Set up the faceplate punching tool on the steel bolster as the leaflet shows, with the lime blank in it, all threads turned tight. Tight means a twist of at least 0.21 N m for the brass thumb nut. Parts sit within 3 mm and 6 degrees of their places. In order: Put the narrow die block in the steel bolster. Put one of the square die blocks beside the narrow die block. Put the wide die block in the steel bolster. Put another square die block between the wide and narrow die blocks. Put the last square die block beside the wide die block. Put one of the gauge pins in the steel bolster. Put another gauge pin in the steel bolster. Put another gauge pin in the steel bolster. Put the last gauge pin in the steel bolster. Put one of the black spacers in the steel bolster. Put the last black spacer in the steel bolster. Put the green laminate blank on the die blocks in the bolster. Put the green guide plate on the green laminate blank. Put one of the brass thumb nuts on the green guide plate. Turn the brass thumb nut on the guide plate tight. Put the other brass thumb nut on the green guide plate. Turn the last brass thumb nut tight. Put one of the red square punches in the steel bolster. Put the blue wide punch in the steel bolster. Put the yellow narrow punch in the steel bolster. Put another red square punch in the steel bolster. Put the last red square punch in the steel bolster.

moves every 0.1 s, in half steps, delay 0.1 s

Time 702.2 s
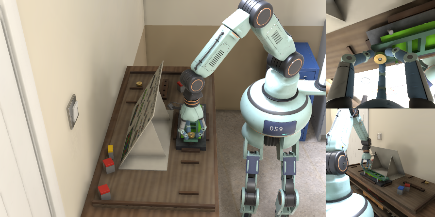C534 R517768604500600500578500562036t500473647i524508646m480516647e577650635

Ri499504500
Rm499499500
R500500500500492500500
R500500500500450500500
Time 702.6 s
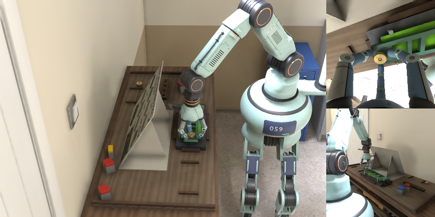C534 R517768604500600500578500562040t500472647i524513646m476515647e577650635

R501500501500406500500
R501500501500386500500
R501500501501382501500
R501500501501380501500
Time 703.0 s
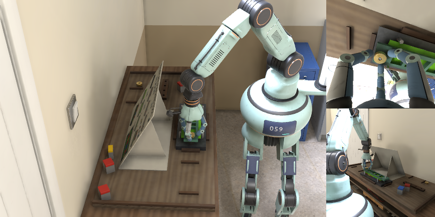C534 R518768604500600500520500598040t500472647i524514646m476514647e577650635

R503500500500388500500t500506500i496498500m504497500
R501500501500430500500
Rt500506500i496498500m504497500
Rt500506500i496498500m504497500
